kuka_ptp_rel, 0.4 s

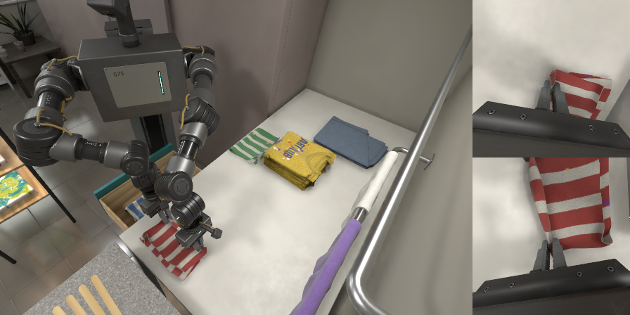R joints 94 5 -109 91 -62 -9 -37, 549 -3 837, 22 14 -96, 54 -84 0, 7. L joints 92 -11 -132 35 -64 29 -4, 682 82 837, 9 5 -99, 54 -84 0, 7. Torso joints 689. Base. Camera 1065 51 1649, -65 25 -72, 32 95 4

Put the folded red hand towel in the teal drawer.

R: PTP_REL {A1 2.05, A2 0.99, A3 1.35, A4 2.35, A5 -1.61, A6 1.00, A7 1.36}
R: GRIP(0.9)
L: PTP_REL {A1 2.49, A2 0.74, A3 2.01, A4 2.73, A5 -1.71, A6 -0.75, A7 0.39}
L: GRIP(6.8)
